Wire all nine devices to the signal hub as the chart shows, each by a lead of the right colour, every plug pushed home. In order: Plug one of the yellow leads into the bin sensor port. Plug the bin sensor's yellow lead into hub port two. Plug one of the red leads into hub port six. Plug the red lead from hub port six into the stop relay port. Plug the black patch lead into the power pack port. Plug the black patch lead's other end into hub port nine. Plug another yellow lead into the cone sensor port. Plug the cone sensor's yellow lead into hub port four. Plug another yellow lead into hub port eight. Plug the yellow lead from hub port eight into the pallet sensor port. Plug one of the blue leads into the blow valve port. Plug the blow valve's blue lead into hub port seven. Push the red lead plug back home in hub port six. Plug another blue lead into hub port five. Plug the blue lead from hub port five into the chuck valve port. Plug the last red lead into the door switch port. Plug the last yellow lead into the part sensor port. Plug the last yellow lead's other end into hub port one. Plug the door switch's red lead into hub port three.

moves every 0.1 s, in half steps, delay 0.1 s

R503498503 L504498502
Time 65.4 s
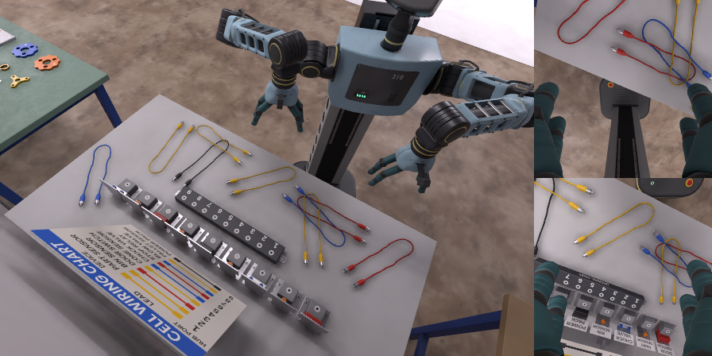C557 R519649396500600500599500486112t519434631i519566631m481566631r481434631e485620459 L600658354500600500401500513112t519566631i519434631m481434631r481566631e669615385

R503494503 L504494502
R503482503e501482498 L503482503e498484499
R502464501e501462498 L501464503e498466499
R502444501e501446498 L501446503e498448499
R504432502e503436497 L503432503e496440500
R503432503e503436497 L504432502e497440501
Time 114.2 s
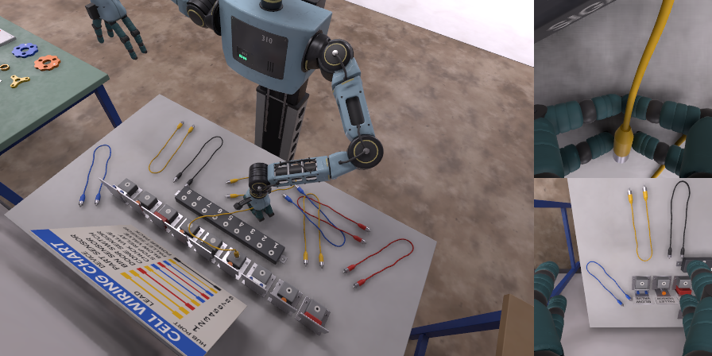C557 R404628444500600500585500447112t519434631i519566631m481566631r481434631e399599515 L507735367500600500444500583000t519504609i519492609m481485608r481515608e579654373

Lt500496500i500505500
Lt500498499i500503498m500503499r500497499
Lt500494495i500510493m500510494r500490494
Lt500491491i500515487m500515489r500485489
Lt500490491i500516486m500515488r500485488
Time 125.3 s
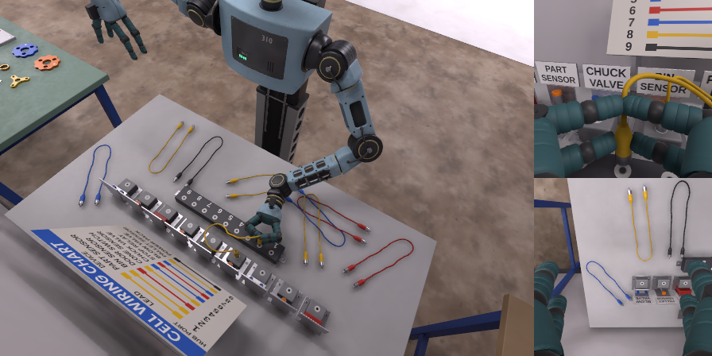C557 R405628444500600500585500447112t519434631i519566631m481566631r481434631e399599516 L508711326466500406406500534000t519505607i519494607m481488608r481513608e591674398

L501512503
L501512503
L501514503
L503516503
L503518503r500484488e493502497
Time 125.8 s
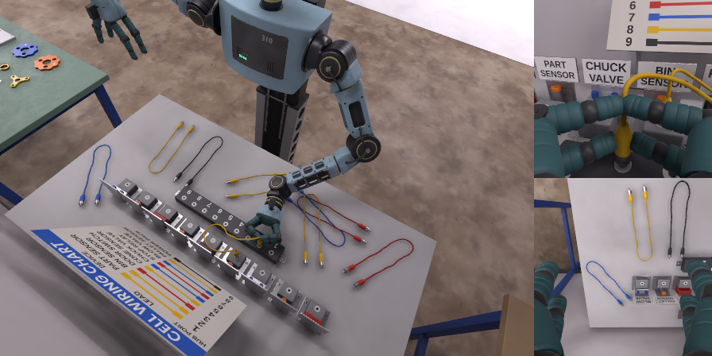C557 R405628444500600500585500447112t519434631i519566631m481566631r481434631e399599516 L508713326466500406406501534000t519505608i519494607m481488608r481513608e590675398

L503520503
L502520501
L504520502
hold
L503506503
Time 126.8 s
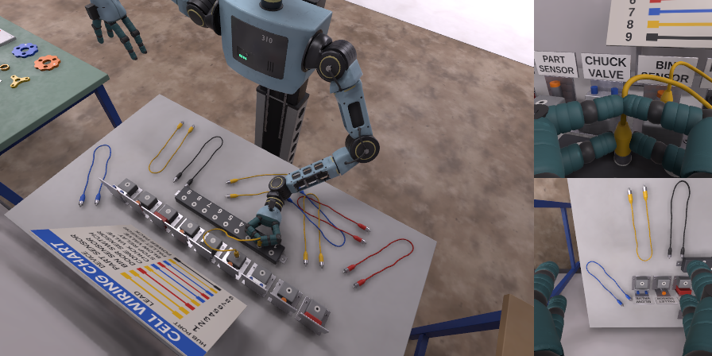C557 R404628444500600500585500447112t519434631i519566631m481566631r481434631e399599515 L508715327466500406406500534000t519505608i519494607m481488608r481512608e590675398

R509508499500498500500t500512500i500488500m500488500r500512500 L502500501t500493494i500511491m500514489r500486489
R516518494503492499500 Lt500502498i500501497m500506495r500494495
R528534486510478496500t500511500i500489500m500489500r500511500e491502475 L501498503t500512501i500490501m500495500r500505500
R537544479516460492500t500510499i500490499m500490499r500510499e488498456 Li500485502m500491501r500508501
R541550474523446488500t500511498i500490499m500490499r500510499e488490441 Lt500514502i500485502m500491501r500509501
R540548471524438484500t500511494i500489496m500489496r500511496 Lt500507501i500491502
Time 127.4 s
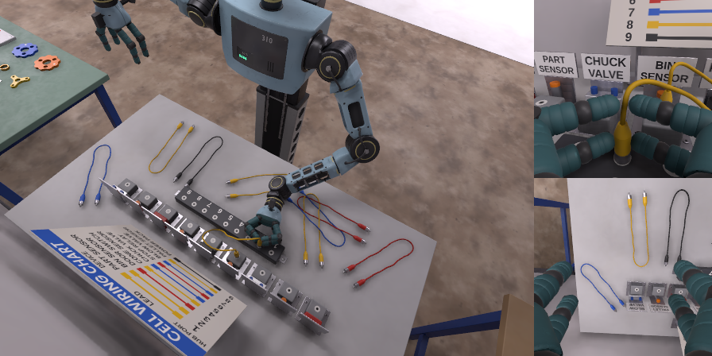C557 R408632442502600505590500456088t519448631i519553632m481553632r481447632e398599512 L508715327466500406406501534011t519514608i519487608m481484608r481516608e590675398

R538546471525434482500t500514485i500488488m500488488r500512488 L503498503i500497500m500498500r500503500
R538542471524432480500t500516483i500483482m500483482r500517482 L503498508
R536540472520430478500t500513486i500485484m500485484r500515484 L508498516r500499500
R534538471519430475500t500509491i500489488m500489488r500511488e506480424 L512496529
R532538470517432475500t500508495i500491492m500491492r500509492e509484423 L522490557503502499500
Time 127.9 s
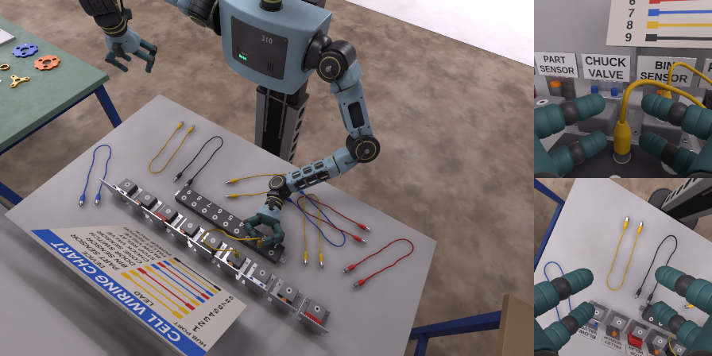C557 R415642436507597524600492500044t519471614i519532617m481532617r481468617e397595498 L509715328466500406406501534026t519521609i519479609m481479609r481521609e590675398

R530538471517432475500t500500499i500500499m500500499r500500499e510488424 L529482580508506497500
R528538470515432474500t500503499i500494498m500494498r500506498 L533466586521514491500
R527538472514432473500t500503500i500497499m500497499r500503499 L528450577534524486500
R527538472512432471500t500503499i500498498m500498498r500502498 L518436560538536477500
R527540472512434471500t500502500i500497499m500497499r500503499 L508430547533546468500t500505501i500495501m500495501r500505501
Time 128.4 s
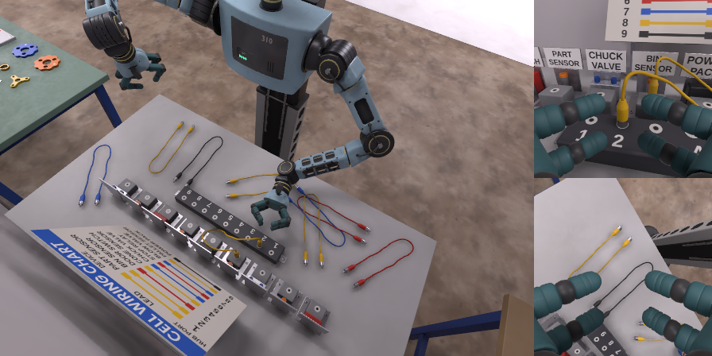C557 R421649430509591540586472543030t519477610i519523610m481523610r481477610e398593483 L514711341461511409408501539026t519521609i519479609m481479609r481521609e602667399

R525540472511434470500 L501424539519552460500t500516511i500482513m500482513r500518513
R525542472510434467500t500501500i500498500m500498500r500502500 L499422532506556455500t500515513i500485513m500485513r500515513
R526542474506432466500 L508428523494556452500t500511510
R525542476506432466500 L521438513486556451500t500506505i500493505m500493505r500508505
R525544478503434467500 L534454501482556451500i500496503r500505503
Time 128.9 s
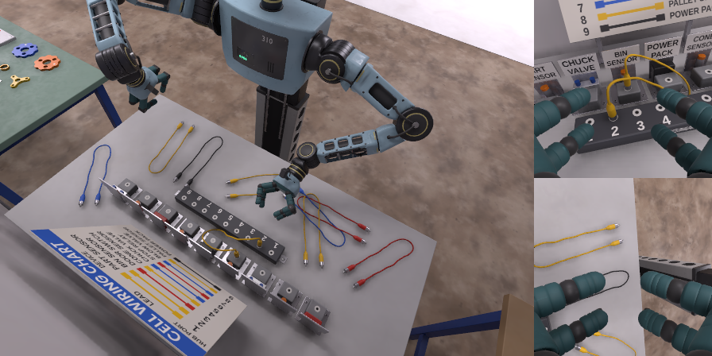C557 R426657424507585551549452573025t519479609i519521609m481521609r481479609e400598469 L515697348440535428428516568056t519537621i519464620m481464621r481535621e614639392

R526544479501434466500e513528453 L546472493480556450500i500497502
R526546480500434465500e513526460 L554486486478554449500
R526546480498434464500 L559496484476552449500
R524546484495434465500 L561502484477552447500
R523546486491434466500 L561506484477552447500
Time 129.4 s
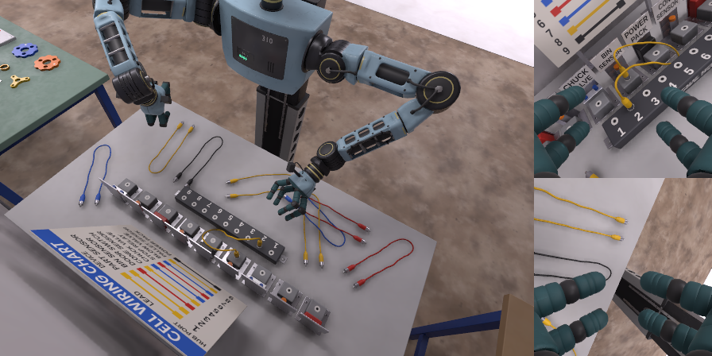C557 R431666419502583555499445583025t519479609i519521609m481521609r481479609e403604459 L523692347431549447468546583063t519540623i519460623m481460623r481540624e615613393

R524546489488432467500 L563506485477552447500
R524546490485432468500 L563508483477550447500
R524548495483432469500 L567510485477550447500
R523548497480434470500 L567510485476550449500
R522548499478434471500 L567510485476552449500
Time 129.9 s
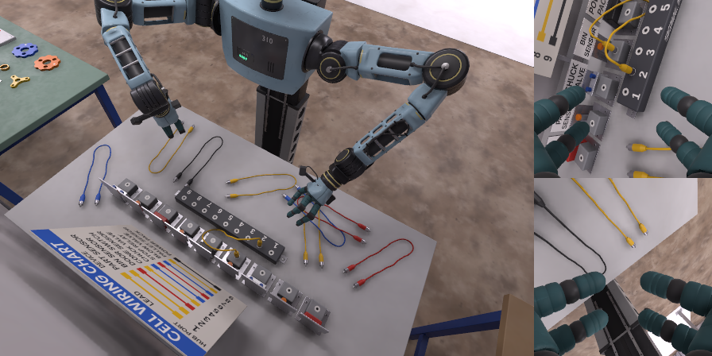C557 R436676416497587549449457574025t519479609i519521609m481521609r481479609e403610456 L535694344436566461518562576063t519540623i519460623m481460623r481540624e614602396

R521548502475434472500 L568510483478552449500e505494513
R522548505472434475500e484516523 L568512483478552449500e501494507
R521548507469434476500e480514531 L566512482480554450500t500495495i500508492m500508492r500492492e496494498
R521550511465436479500 L564512482480554450500t500487487i500513487m500514487r500486487e497498497
R522552514465436481500 L562512481482556451500t500487488i500512488
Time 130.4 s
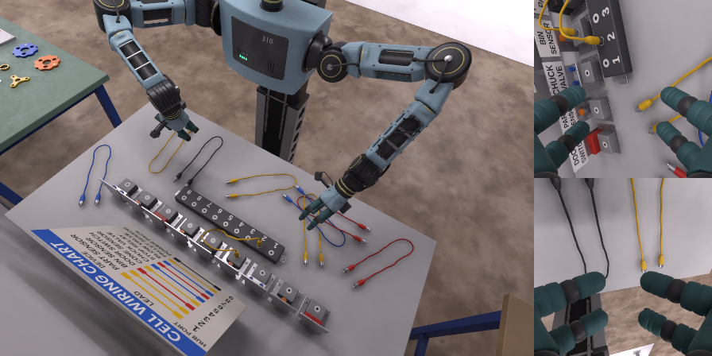C557 R440686416495595531414480547025t519479609i519521609m481521609r481479609e400614459 L549697340449581470563558551061t519539622i519462622m481462622r481539623e616601399

R524556515462438482500 L559512479483556452500t500490491i500509491m500509491r500491491
R527558514463442484500 L556512480485558453500t500492496i500508495m500508495r500492495
R528554512468456489500 L555512478486560455500t500497499m500505498r500495498
R525546508477470493500 L554512475490560457500t500498499i500503499m500503499r500498499
R517530505487484495500 L552514474492562458500t500497498i500504498m500504498r500495498
